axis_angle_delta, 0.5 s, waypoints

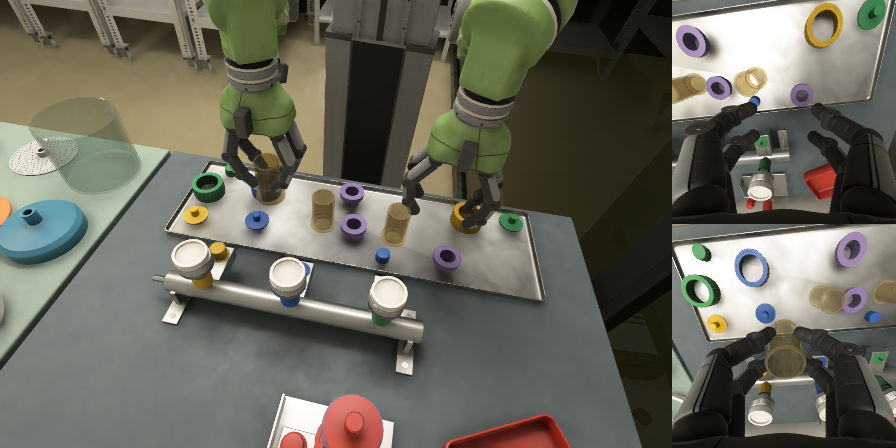R 479 -65 147, -1 0 -100, -2 100 0, 18, tips 19 -16 146, 18 18 146, -18 18 146, -18 -16 146. L 460 200 146, 0 0 -100, 6 100 0, 60, tips 19 38 147, 18 -38 147, -18 -38 147, -18 38 147. Base. Camera 852 132 518, -63 -14 -76, -27 96 4

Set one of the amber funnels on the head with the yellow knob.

right position: 12.7 -3.6 4.5; rotation: -0.41 -0.91 -0.02 0.4; gripper: 0.3; thumb: 0.0 0.9 -0.3; index: 0.0 -1.5 -0.5; middle: 0.0 -1.5 -0.5; ring: 0.0 1.5 -0.6
left position: 0.0 0.0 0.0; rotation: 0.96 -0.29 -0.03 0.1; gripper: 6.0; thumb: 0.0 0.0 0.0; index: 0.0 0.1 0.0; middle: 0.0 0.0 0.0; ring: 0.0 -0.1 0.0
base: 0.0 0.0 0.0
